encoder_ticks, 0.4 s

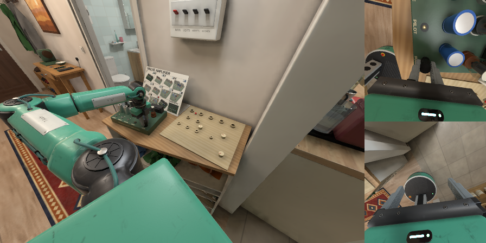R joints 84 38 -61 105 -88 116 -114, 551 -186 250, 0 0 -100, 0 -100 0, 110. L joints 87 117 -94 113 -92 83 -75, 276 661 80, 0 0 -100, 95 32 0, 24. Torso joints 606. Base. Head 52 40. Camera 105 68 567, 47 60 -64, 79 -62 0
2999,2483,1354,3244,1042,3362,750,110,3042,3377,976,3334,1006,2994,1192,24,606,0,0,2048,2639,2502

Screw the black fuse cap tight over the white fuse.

2997,2483,1354,3245,1040,3361,750,110,3046,3377,965,3334,1000,2987,573,0,608,0,0,2048,2639,2502
